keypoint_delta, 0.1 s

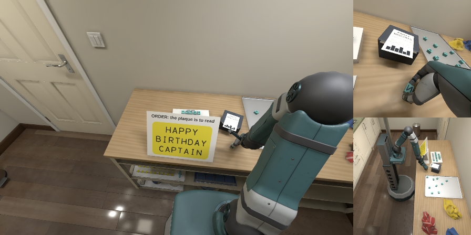R 330 728 397, -30 95 6, 74 19 64, 14, tips 15 26 125, 15 66 126, 6 43 74. Base. Camera 747, 0 77 64, 100 0 0

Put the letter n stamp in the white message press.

R500501500504501504496499496t500503499i500496499m500501499
